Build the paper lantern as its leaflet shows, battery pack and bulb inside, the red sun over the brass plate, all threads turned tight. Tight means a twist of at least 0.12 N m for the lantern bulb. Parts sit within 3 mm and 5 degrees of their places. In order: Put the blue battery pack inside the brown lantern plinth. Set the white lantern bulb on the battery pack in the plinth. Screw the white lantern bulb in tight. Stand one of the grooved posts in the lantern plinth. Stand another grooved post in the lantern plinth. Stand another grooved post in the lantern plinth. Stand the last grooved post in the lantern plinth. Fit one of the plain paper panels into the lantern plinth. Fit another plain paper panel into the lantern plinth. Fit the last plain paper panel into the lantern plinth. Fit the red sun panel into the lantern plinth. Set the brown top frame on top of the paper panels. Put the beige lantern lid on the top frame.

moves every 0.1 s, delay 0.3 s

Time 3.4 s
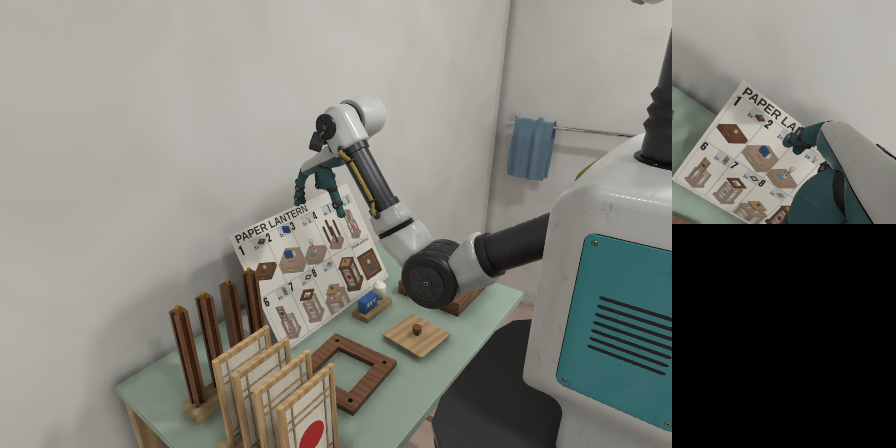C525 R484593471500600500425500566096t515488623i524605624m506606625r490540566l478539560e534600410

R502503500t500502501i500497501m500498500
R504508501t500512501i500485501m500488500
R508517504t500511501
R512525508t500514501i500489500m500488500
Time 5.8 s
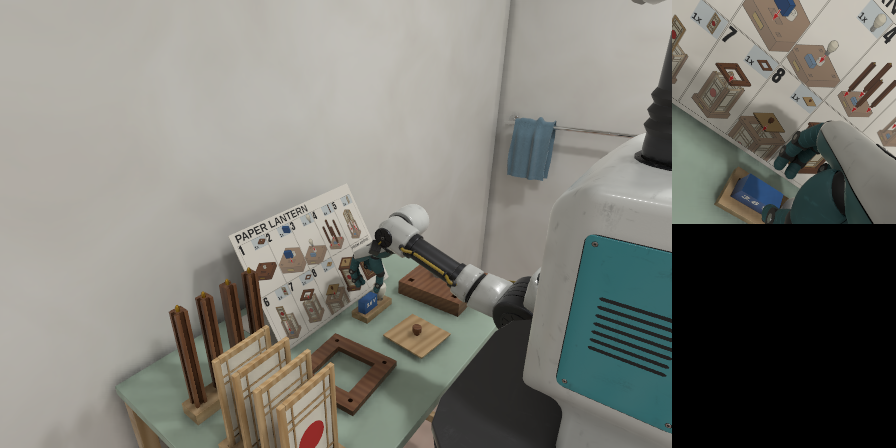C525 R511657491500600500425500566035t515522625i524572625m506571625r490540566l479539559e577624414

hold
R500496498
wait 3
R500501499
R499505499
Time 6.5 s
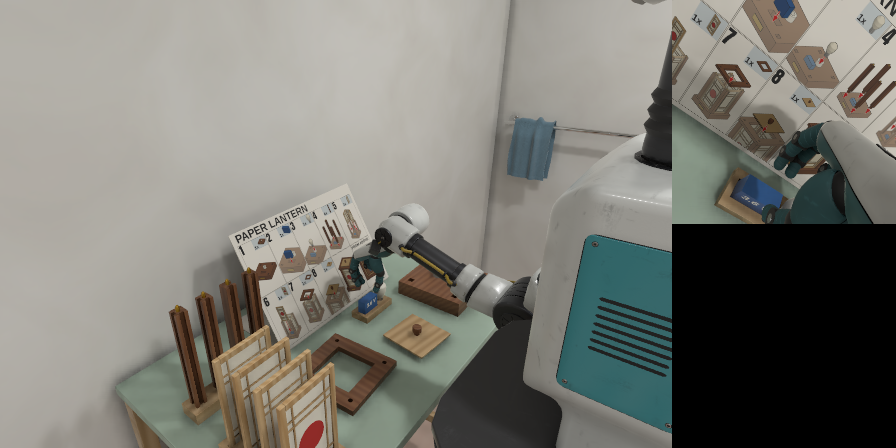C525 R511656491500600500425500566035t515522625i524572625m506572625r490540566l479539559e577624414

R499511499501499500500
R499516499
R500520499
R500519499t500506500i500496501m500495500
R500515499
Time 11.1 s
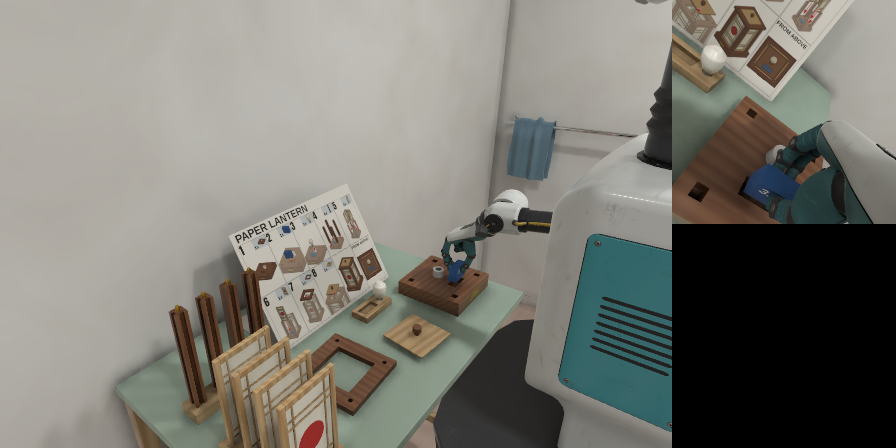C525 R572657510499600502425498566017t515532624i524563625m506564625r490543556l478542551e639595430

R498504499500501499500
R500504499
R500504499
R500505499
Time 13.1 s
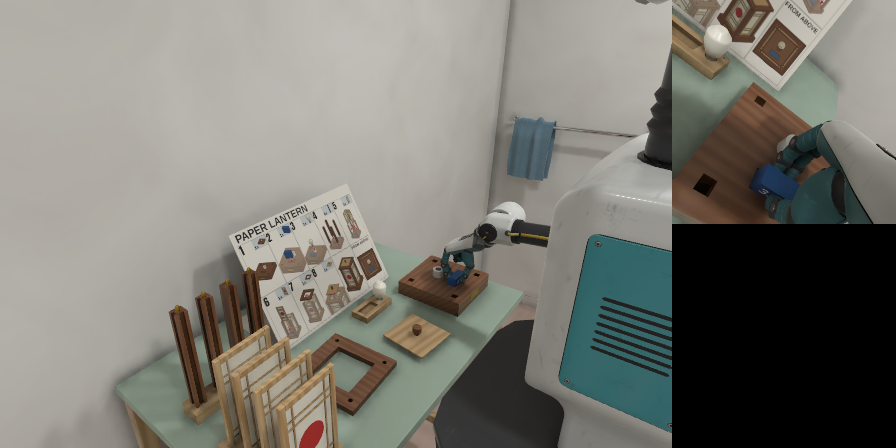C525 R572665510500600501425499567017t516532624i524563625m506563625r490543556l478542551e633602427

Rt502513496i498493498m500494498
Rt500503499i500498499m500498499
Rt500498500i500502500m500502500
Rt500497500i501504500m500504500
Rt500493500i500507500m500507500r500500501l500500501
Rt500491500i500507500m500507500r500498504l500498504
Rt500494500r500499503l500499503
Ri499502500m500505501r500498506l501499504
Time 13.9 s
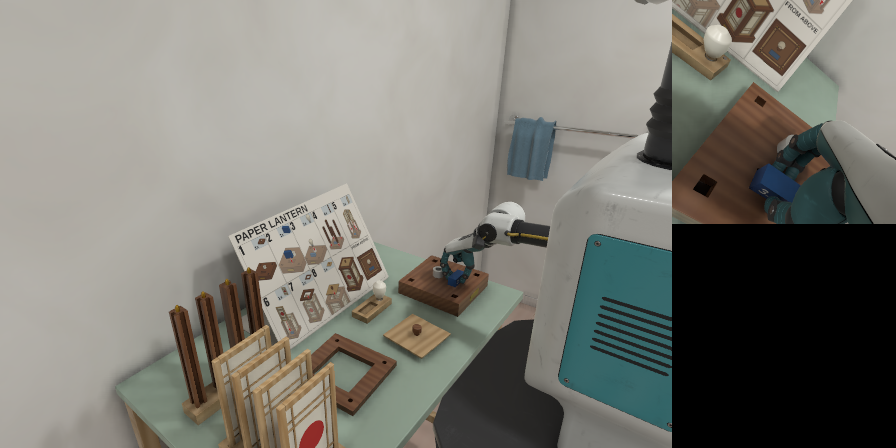C525 R572665510500600501425499567021t516529624i524565625m506565625r490543556l478542551e633603427

Rm500505501
Rm500506501r500500504l501498504
Rr500500502
Rr500500502l501499503
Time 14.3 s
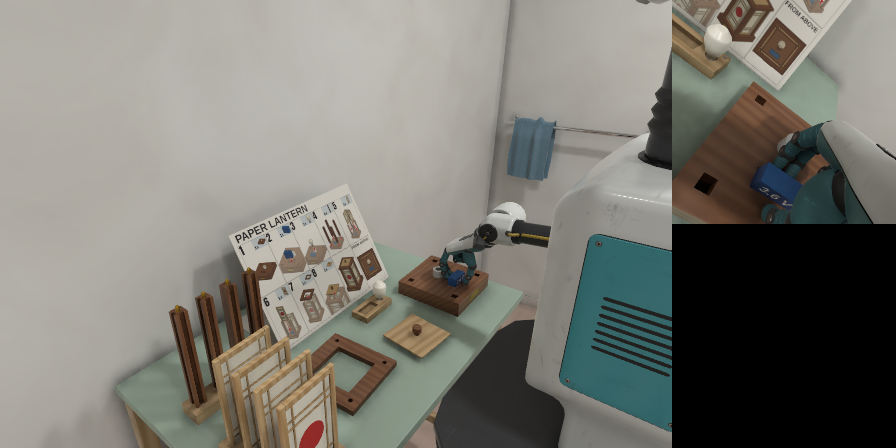C525 R572665510500600501425499567034t516522624i524572625m506569624r490541560l478541554e633602427

Rm500506501r500500502
R498495500m500507502r500500502
R498489500t500494500i500506500m500514501l500500501
R497481500m500514501
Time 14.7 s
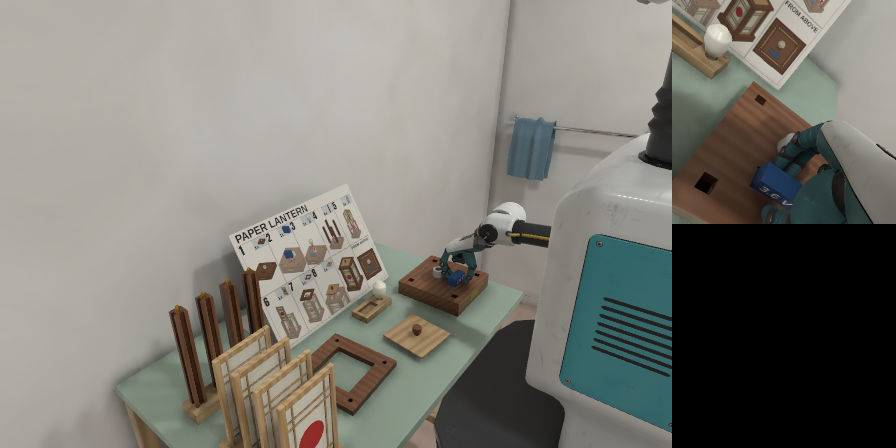C525 R572665510500600501425499567035t515522624i523572625m506570625r490540564l479539559e634602427

R494475499499499499500m501513500
R486474497497496497500m500499500
R475477497496492495500m500495499
R464487496494489493500m500493499
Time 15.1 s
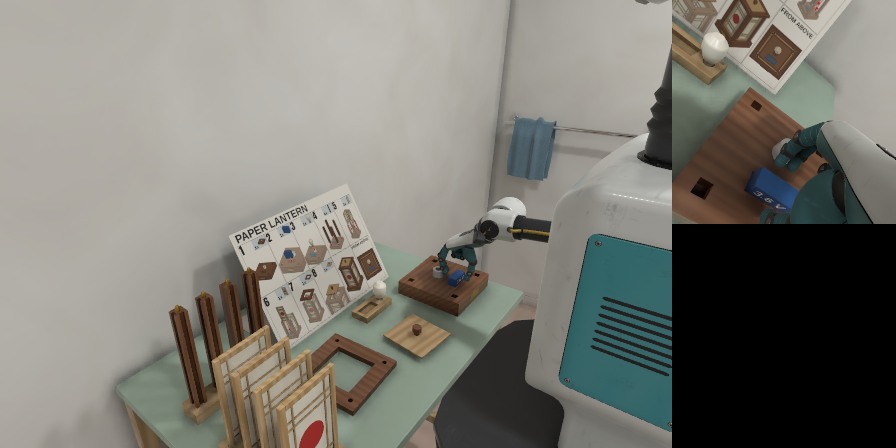C525 R572661510500600501425499567048t515517624i523577625m506583626r490541566l479539560e635600428

R457495497494487491500m500496500
R449498497493485489500
R445495497493484488500
R440490495493484488500
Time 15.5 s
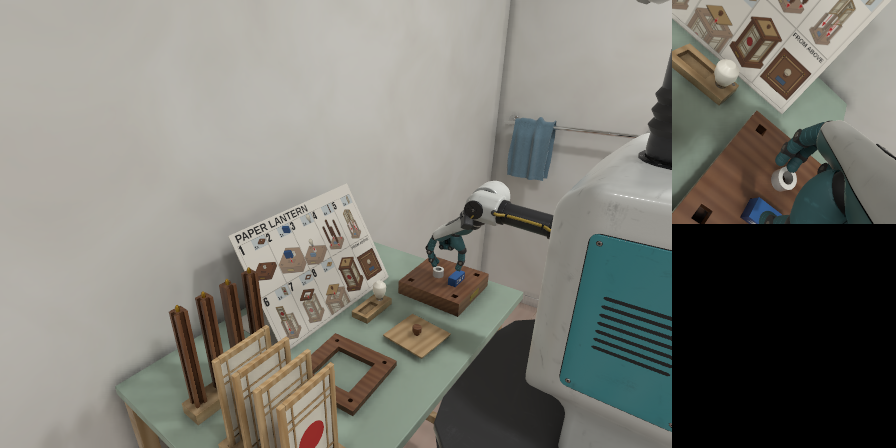C525 R563654509507600495419508558048t515516624i523578625m506579625r490541566l479539560e628602432

R440488492495484488500
R440488487496484488500
R445492484497486488500
R454496483498488490500
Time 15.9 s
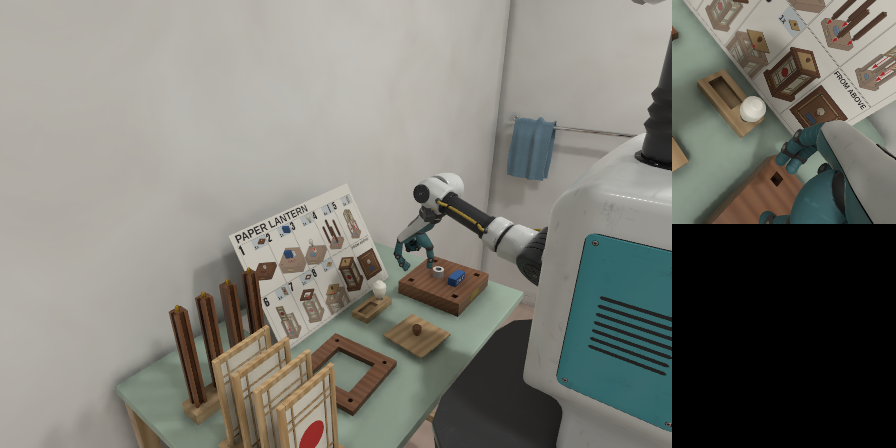C525 R542653508523597489411526539047t515516624i523578625m506578625r490541566l479539560e594610435

R465501486499491493500
R480505491499495496500
R491506495500498498500
hold
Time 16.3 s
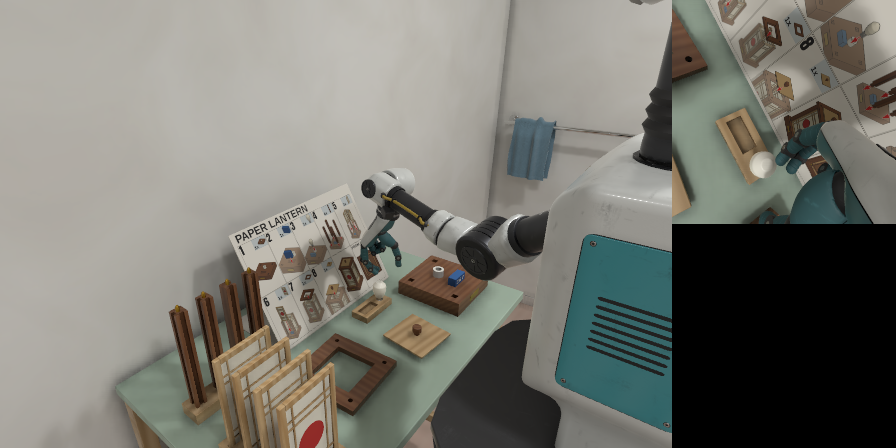C525 R522651502539592491411540520047t515516624i523578625m506578625r490541566l479539560e564603435

hold
hold
hold
R500500498
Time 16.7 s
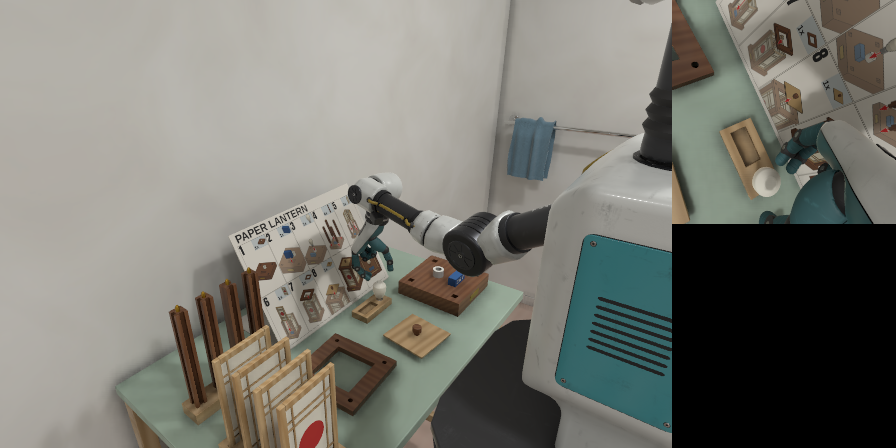C525 R518653501542590492411543517047t515516624i523578625m506578625r490541566l479539560e558600434

R500503498
R500508498
R500511499
R500513499
R500515499
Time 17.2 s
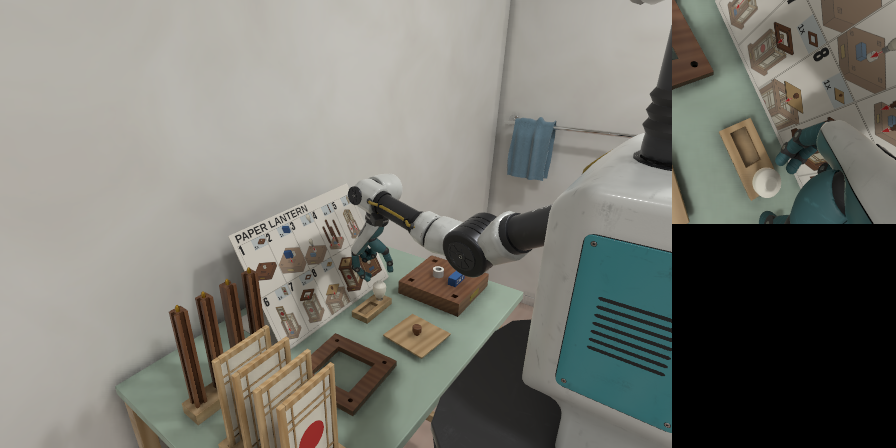C525 R518654501542591492411542518047t515516624i523578625m506578625r490541566l479539560e558600434

R501516498
R501514498t500505500i500495500m500495500
R501510498
R500505499m500495500
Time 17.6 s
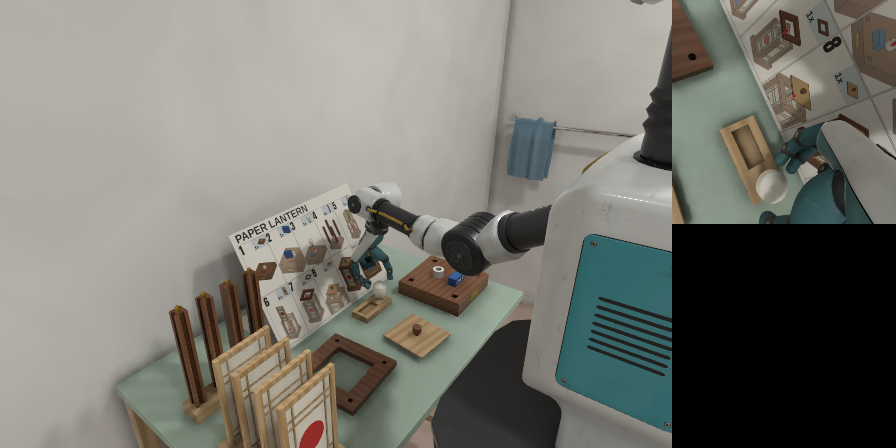C525 R518660501542590491411543518047t515516624i523578625m506578625r490541566l479539560e557599434

R500501499t499504500i500496500m500495500
Ri500496500m500495500
Rt500503500i500496500m500495500
Rt500499500i500496500m500500499
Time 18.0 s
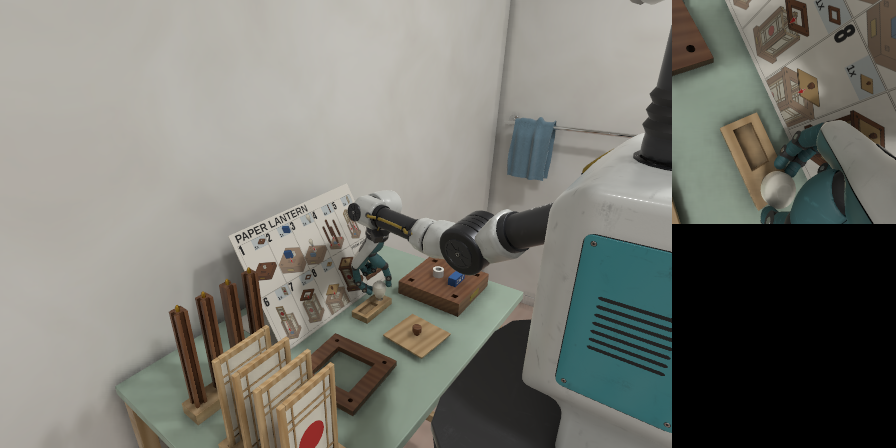C525 R518664501542591492411542518038t516520624i523573625m506572625r490541566l479539560e556599434

Ri500496500m500500499
Rt500499500i500498500
Rt501509498m500495499r500500499l500500499
Rt501516497i499496499m500492498r500500497l501500497
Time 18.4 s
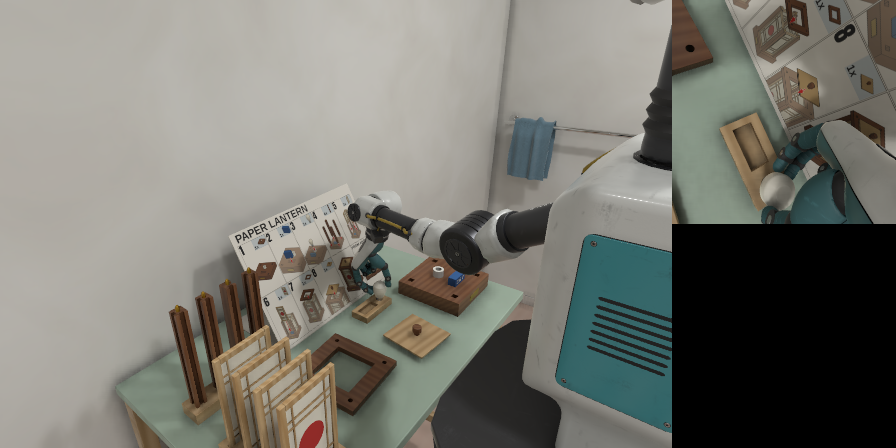C525 R518664501542591492411542518034t515520624i524569625m506570625r490541566l479539560e556599434

Rt501511498i500498499m500495499
Rt501511499i499496499m500494499r500500497l501501497
Rt501512498i499494498m500493498r500500497l501501497
Rt501513498
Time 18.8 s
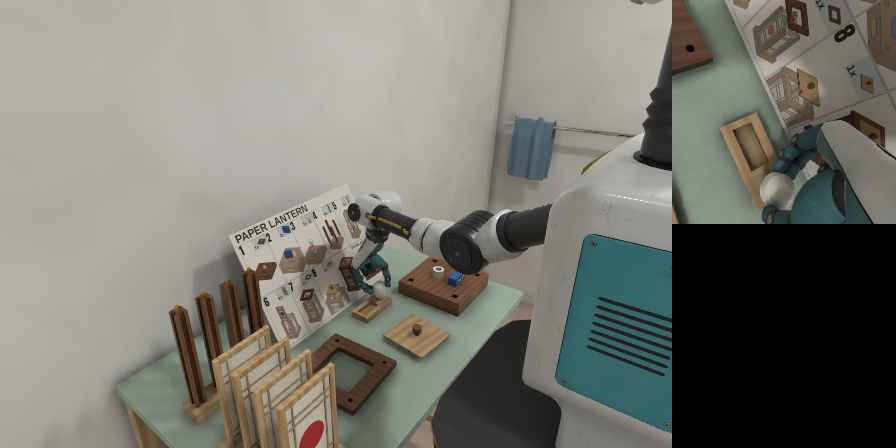C525 R518664501542591492411542518031t515522624i523568625m506568625r490541564l479539558e556599434

Rt501515496i499493498m500491497r500500497l500500498
R500496498t501516497r500501497l500500498
R500492498l500500498
R501485498t501516496m499491497r500501497l500501498
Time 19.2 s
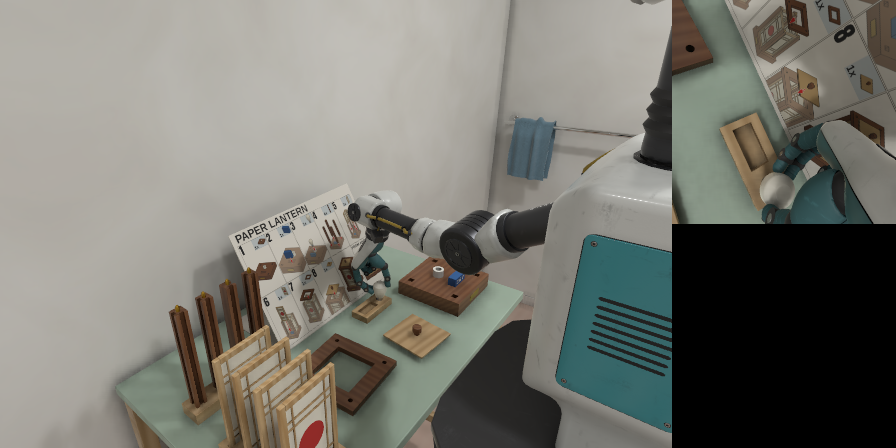C525 R518664501542591492411542518031t515522624i523568625m506568625r490540561l479540555e556599434

R502478499t501516496i500493499m499490497
R506471501500498500500r500501498l500501499
R513467504500495500500i499492498m500489496l500501499
R529471510500490501500t500515496r500501499
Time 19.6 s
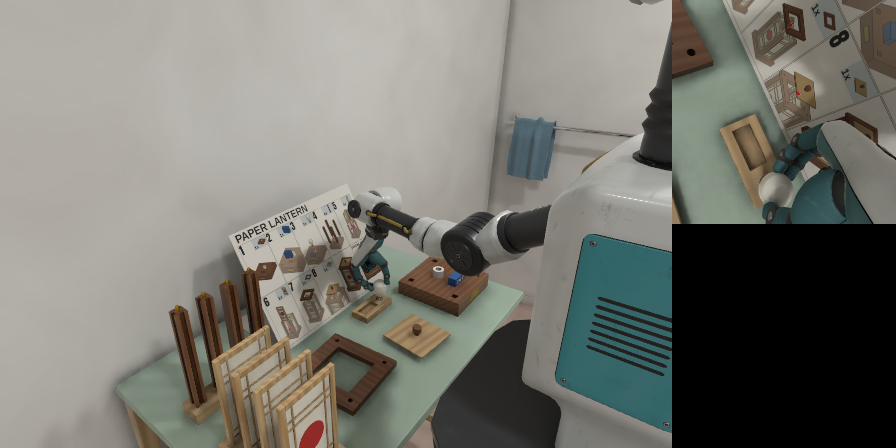C525 R518661501541591492411542518028t516524624i523567625m506568625r490541558l479540552e557599434

R544478516499485501500t500518496i499492498m500488496
R555484521499481500500t501518495
R556486522499479500500m500488495
R556488520500479500500
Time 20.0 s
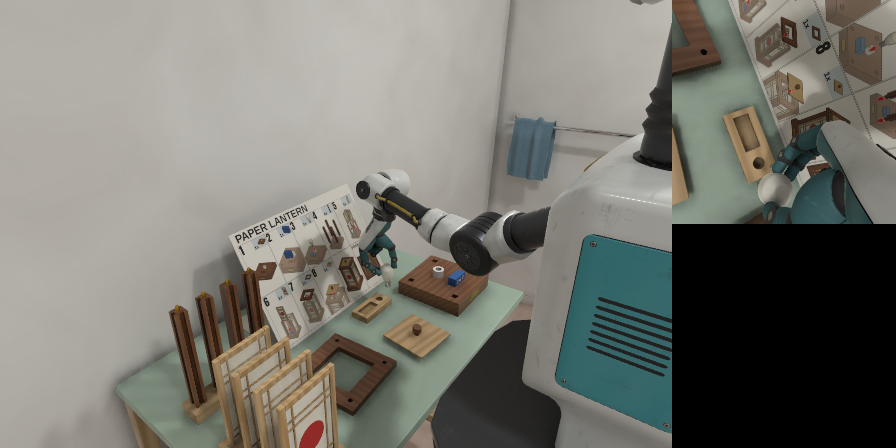C525 R525651504541591496410542510027t515525624i523566625m506568626r490542556l478541551e561601435

R554489518500481501500
R547493514500484501500
R539496511499487500500
R525502506499491500500
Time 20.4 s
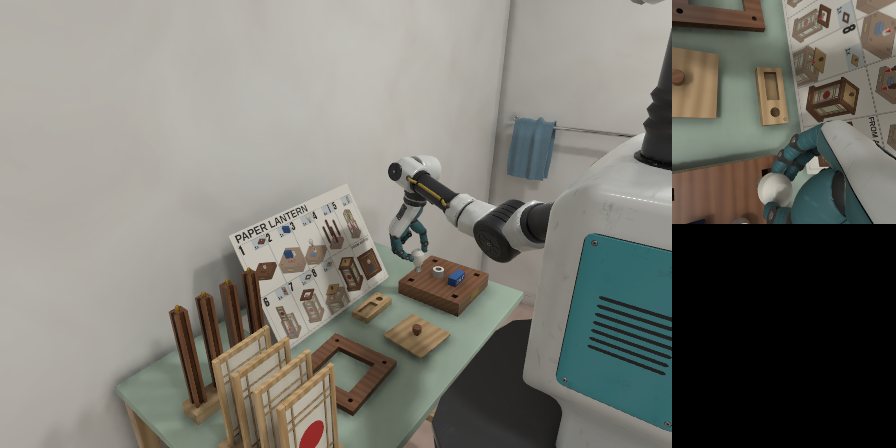C525 R547646513541591507410541485027t515525624i524566625m507568626r490542556l478542551e574598443

R512504503500496500500
R504504500
hold
hold
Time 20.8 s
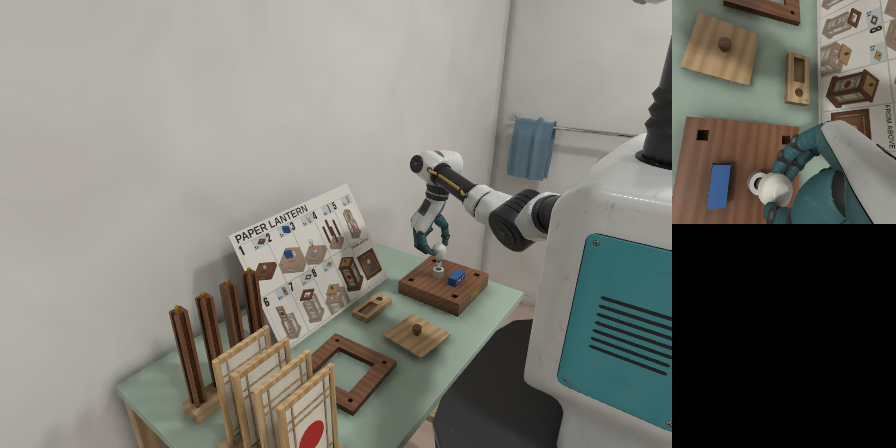C525 R560646518538592512413540470027t515525624i524566625m507567626r490542556l478542551e582595446

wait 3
R501498497
hold
hold
R500497498
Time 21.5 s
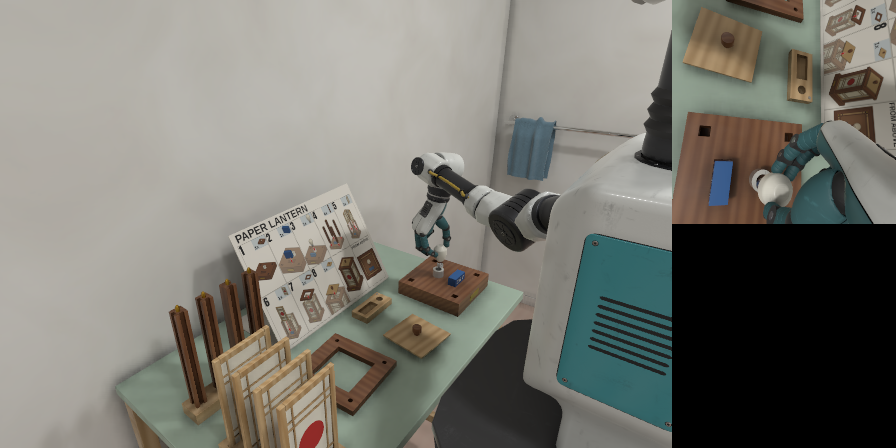C525 R561647518539591512414541470027t515525624i524566625m507567626r490542556l478542551e582594447

hold
Rt503518495m499487494
R500498498500499502500
R500499499500499504500
R500501499500500505500
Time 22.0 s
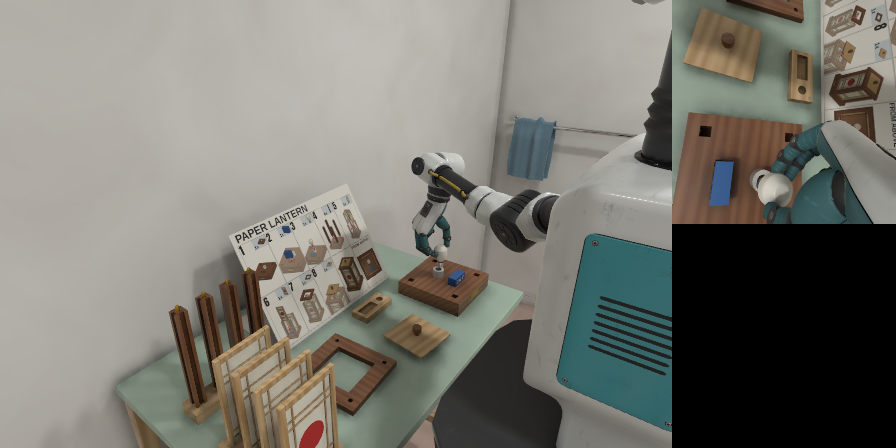C525 R561647518539591512414541470027t515525624i524566625m507567626r490542556l478542551e583595446

R500503499
R500504498
R500504498
R500504498
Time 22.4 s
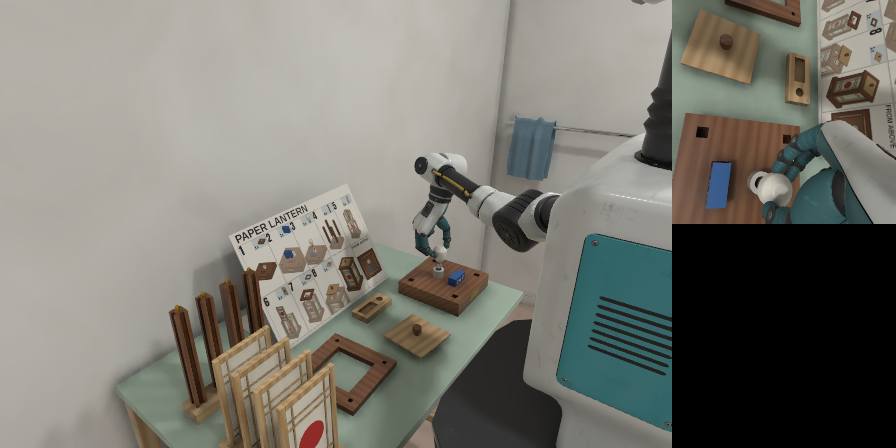C525 R561648518534593512412536470027t516524624i524566625m506567625r490542556l478542551e584595447

R500504498
R500503498
R500503498
R500502498
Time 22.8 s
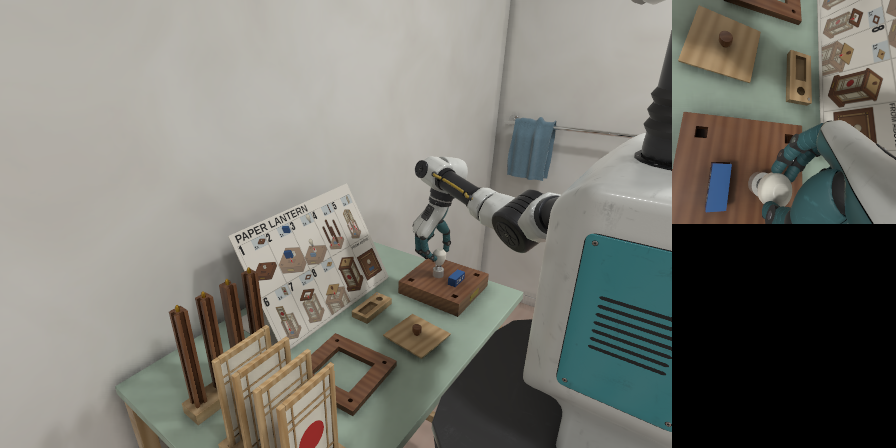C525 R561651518534593512412536470027t516524624i524566625m506567625r490542556l478542551e584595446

R500502498t500518495
R500498498
hold
R501498498
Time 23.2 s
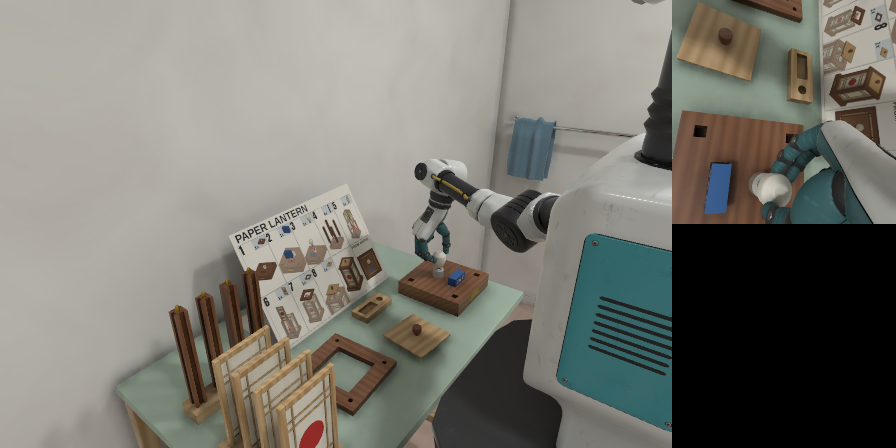C525 R560652518534593512412536470027t516524624i524565625m506566625r490542556l478542551e583595446

R501498498
hold
hold
R501498499500507500500
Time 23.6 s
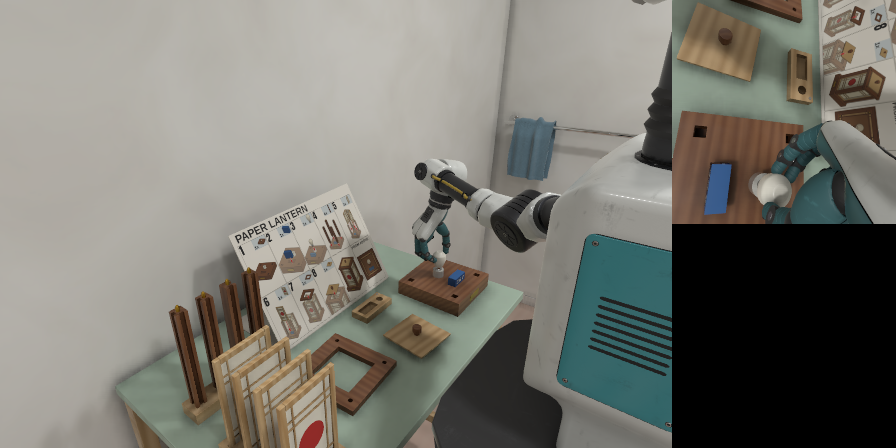C525 R560652518534593512412536470027t516524624i524565625m506566625r490542556l478542551e583595446

R501499499500516500500
R501499501501526500500
R501499502501535500500
R502499503500545500500
R503499504500552500500
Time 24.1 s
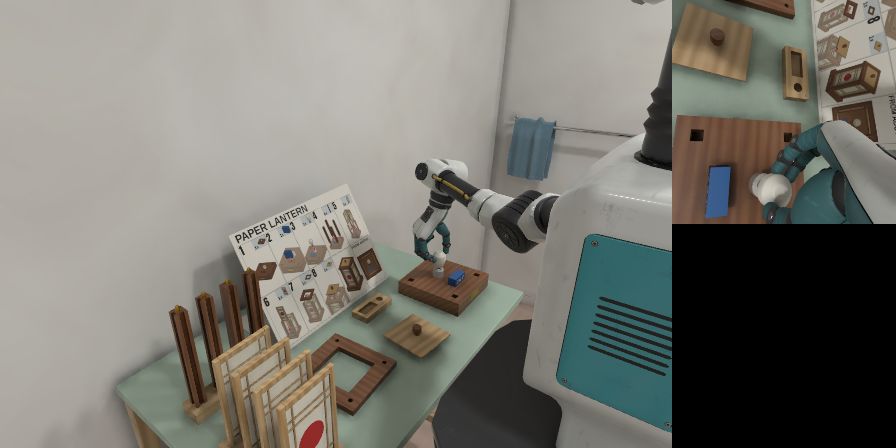C525 R560652518535593509409536478027t515524624i524565625m506566625r490542556l478542551e584596446

R504499504500556499500
R505499503500557499500
R506499502500557499500
R507499501500557499500
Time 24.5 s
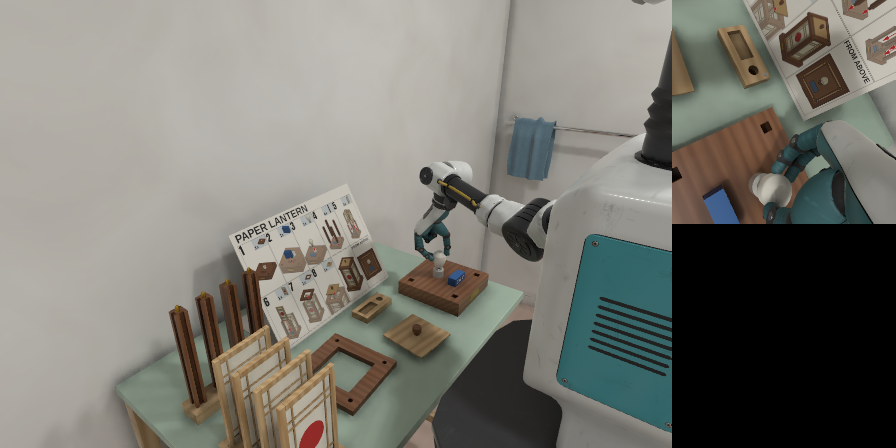C525 R560652519534594489411535529027t515524624i524565625m506566625r490542556l478542551e589599444

R507499500500556499500
R507499499500557499500
R508500498500557499500
R508500497500557499500
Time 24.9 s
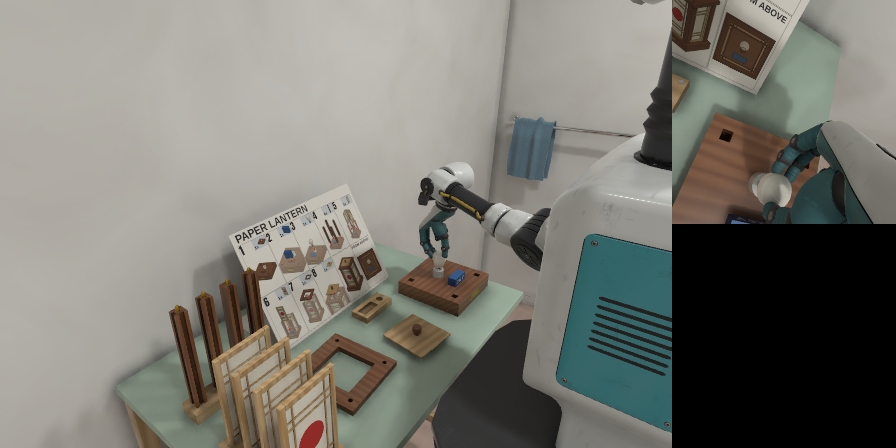C525 R561652520518593469455536582026t516524624i524565625m506566625r490542556l478542551e593603441

R507500495500556500500
R506500494499556500500
R506500494499557500500
R505500493499557499500t498519495m500490496
